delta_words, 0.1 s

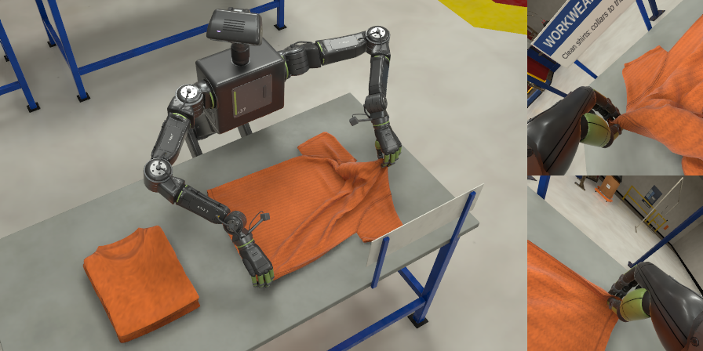R -13 1689 970, 12 98 -18, 57 -21 -80, 0, tips 16 44 122, 20 57 126, 4 56 125, -12 51 122, -28 53 109. L 415 1619 1415, 2 100 -4, -43 5 90, 0, tips 17 -43 122, 21 -58 125, 4 -56 125, -13 -52 122, -28 -54 109. Base. Camera 1721, -1 77 64, 100 1 0

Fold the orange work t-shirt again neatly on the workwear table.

R right 0t501516493i499487495m500495498r500501500l500501500 L right 26 tipaway 1 cw 2 open 1t500488495i499511496m500504498r500500500l500500500 B500500500
